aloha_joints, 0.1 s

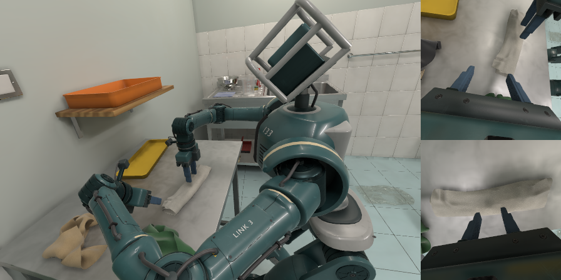R joints 88 12 -80 96 89 -100 86, 409 18 884, 0 1 -100, -3 -100 -1, 44. L joints 82 57 -77 90 122 -75 -62, 495 193 904, -1 -67 -74, -100 2 -1, 71. Torso joints 271. Base. Camera 121 606 1330, 28 -86 -42, -96 -26 -10
[1.437, 0.989, -1.342, 1.573, 2.130, -1.301, -1.078, 0.65, 1.537, 0.212, -1.389, 1.680, 1.557, -1.743, 1.498, 0.40, 0.271, 0.000, 0.000, 0.000]

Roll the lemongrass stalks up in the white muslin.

[1.508, 0.986, -1.406, 1.614, 2.092, -1.302, -1.032, 0.87, 1.541, 0.245, -1.380, 1.708, 1.568, -1.751, 1.363, 0.76, 0.268, 0.000, 0.000, 0.000]
